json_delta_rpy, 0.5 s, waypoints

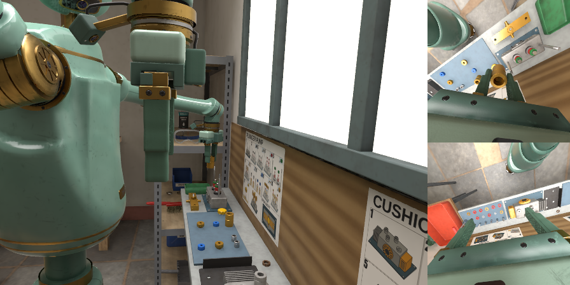R 276 -401 414, 0 0 -100, 0 100 0, 110. L 414 445 222, 0 -1 -100, 67 74 -1, 32. Base. Camera 299 -715 480, 11 98 -16, 99 -10 3

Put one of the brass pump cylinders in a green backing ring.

{"right": {"position": {"x": 0.7, "y": -0.1, "z": -0.4}}, "left": {"position": {"x": 38.0, "y": 61.7, "z": -60.4}, "rotation": {"roll": 0.3, "pitch": -0.2, "yaw": 1.1}, "grip": 0.00}, "base": {"forward": 0.2, "left": -0.2, "turn_left": -0.1}}
